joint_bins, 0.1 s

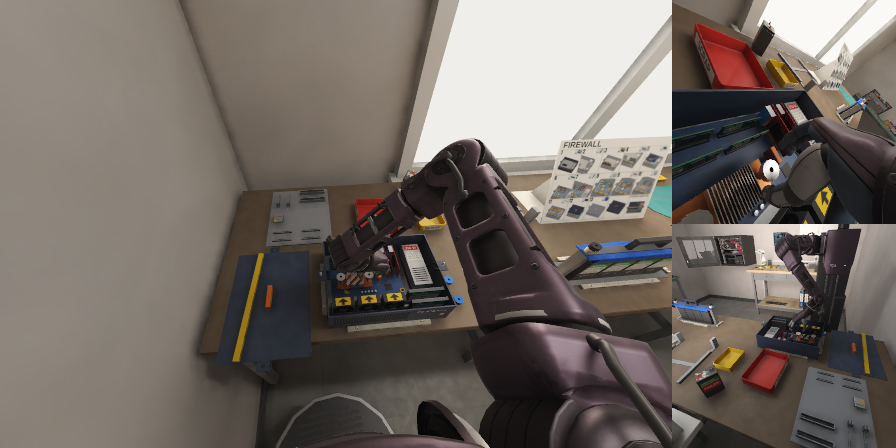R joints 95 22 -142 105 65 -76 165, 446 -187 78, 0 0 -100, 31 -95 0, 48, tips 12 9 104, 20 70 105, 5 69 105, -8 34 55, -18 33 50. Torso joints 764. Base. Head -12 48. Camera 129 -19 664, 66 -14 -74, -21 -98 0

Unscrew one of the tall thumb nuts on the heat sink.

128 128 128 128 128 128 128 151 128 128 128 128 128 128 128 128 128 128 128 128 128 128 128 128 128 128 128 128 128
